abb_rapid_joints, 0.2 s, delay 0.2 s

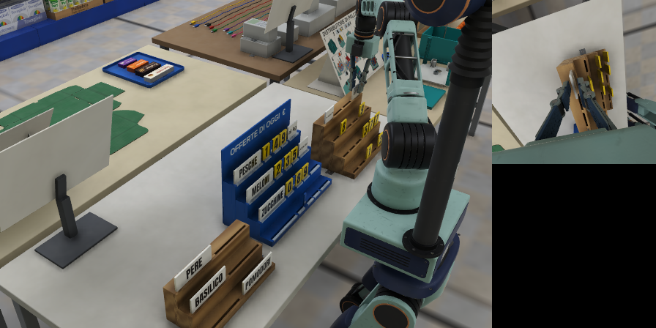R joints 59 53 4 56 -3 71 -145, 386 -547 202, 0 0 -100, -100 1 0, 19. Torso joints 400. Base. Camera -241 1077 1049, 46 -68 -57, -83 -56 1
MoveAbsJ [58.8,53.3,3.8,55.5,-3.2,70.9,-144.7], vmax, fine, tool0;
g_MoveTo 19.0;
Set_torso [399.9];
Set_base [0.0,0.0,0.0];

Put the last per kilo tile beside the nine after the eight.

g_MoveTo 1.0;
Set_base [-0.1,0.0,0.0];
